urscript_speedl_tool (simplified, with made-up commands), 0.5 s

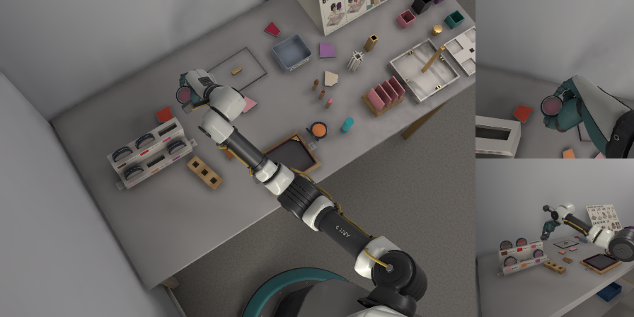R -114 1380 600, -39 92 0, -33 -14 93, 32, tips 15 15 124, 15 78 125, 6 45 63, -10 43 56, -22 41 51. Base. Camera 1485, 2 96 28, 100 -3 0

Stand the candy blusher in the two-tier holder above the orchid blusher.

speedl(in_tool([0.050, -0.035, -0.038, 0.10, -0.28, -0.65]), a=5)
rq_move(209)
set_thumb([-0.001, -0.004, 0.002])
set_index([0.001, 0.004, 0.002])
set_middle([0.000, 0.000, 0.000])
set_ring([0.000, 0.000, 0.000])
set_little([0.000, 0.000, 0.000])
set_base([0.000, 0.000, 0.000])
